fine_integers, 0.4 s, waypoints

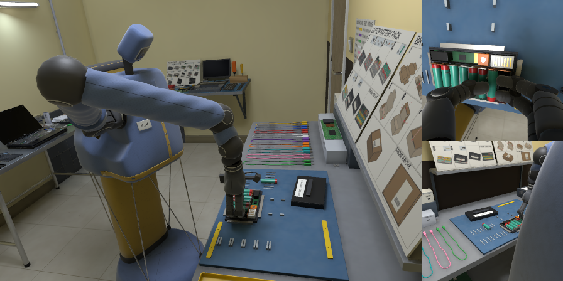R 706 -136 833, -7 16 -98, 40 -90 -17, 10, tips 0 -17 159, 15 16 160, -15 16 160. Base. Camera 1243 -868 1454, -61 71 -36, 78 62 -10
70555,-13590,83270,-29072,-6180,587,1039,0,-1727,15899,1517,1564,16013,-1517,1561,16028,0,0,0

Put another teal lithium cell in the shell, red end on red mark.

70526,-13625,83037,-29069,-6177,584,0,0,-1093,15557,1517,1072,15798,-1517,1030,15777,2,2,-4
